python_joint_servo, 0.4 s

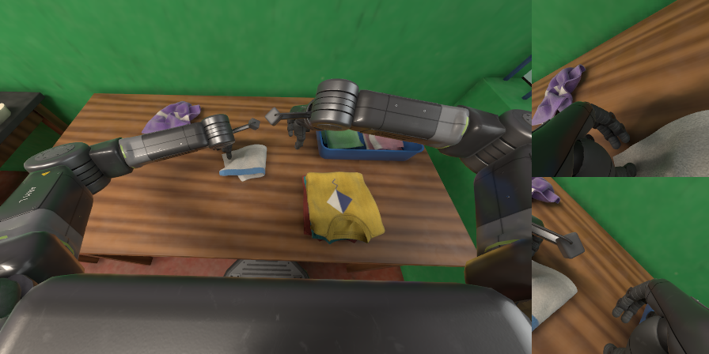R joints 81 37 -81 121 47 -85 73, 450 -76 154, 0 1 -100, 99 17 0, 34, tips 15 22 124, 24 71 125, 6 72 125, -10 40 66, -21 39 59. L joints 65 35 -82 103 33 -88 93, 498 152 21, -5 -2 -100, -91 -42 6, 25, tips 15 -27 125, 24 -67 126, 6 -67 125, -10 -40 66, -22 -39 60. Torso joints 293. Base. Camera 81 2 567, 50 1 -87, 2 -100 0
right.servo_j([1.406, 0.648, -1.419, 2.109, 0.826, -1.477, 1.273])
right.gripper.move(0.034)
right.move_thumb(0.015, 0.022, 0.124)
right.move_index(0.024, 0.071, 0.125)
right.move_middle(0.006, 0.072, 0.125)
right.move_ring(-0.010, 0.040, 0.066)
right.move_little(-0.021, 0.039, 0.059)
left.servo_j([1.130, 0.618, -1.430, 1.801, 0.568, -1.541, 1.620])
left.gripper.move(0.025)
left.move_thumb(0.015, -0.027, 0.125)
left.move_index(0.024, -0.067, 0.126)
left.move_middle(0.006, -0.067, 0.125)
left.move_ring(-0.010, -0.040, 0.066)
left.move_little(-0.022, -0.039, 0.060)
torso.move(0.293)
base.move(0.000, 0.000, 0.000)

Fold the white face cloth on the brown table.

right.servo_j([1.406, 0.647, -1.419, 2.106, 0.826, -1.475, 1.271])
right.move_index(0.024, 0.072, 0.126)
right.move_ring(-0.010, 0.040, 0.065)
left.servo_j([1.120, 0.615, -1.434, 1.789, 0.558, -1.529, 1.621])
left.gripper.move(0.024)
left.move_thumb(0.015, -0.029, 0.125)
left.move_index(0.024, -0.065, 0.126)
left.move_middle(0.006, -0.065, 0.125)
left.move_little(-0.022, -0.039, 0.059)
